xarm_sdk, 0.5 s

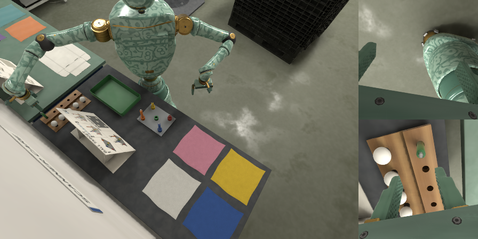R 334 -709 158, -1 1 -100, -71 -71 0, 46. L 322 340 100, 0 0 -100, 0 -100 0, 110. Base. Camera 1107 8 1227, -46 11 -88, 16 99 4
right.set_servo_cartesian([334.4, -708.6, 158.5, -179.9, 1.0, -45.0])
right.set_gripper_position(354)
left.set_servo_cartesian([321.7, 339.8, 100.5, -179.9, 0.0, 0.0])
left.set_gripper_position(850)
base.move(0.0, 0.0, 0.0)

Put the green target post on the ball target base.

right.set_servo_cartesian([339.1, -723.7, 139.0, -180.5, 0.4, -45.6])
left.set_servo_cartesian([321.7, 340.0, 100.3, -180.0, 0.0, 0.0])
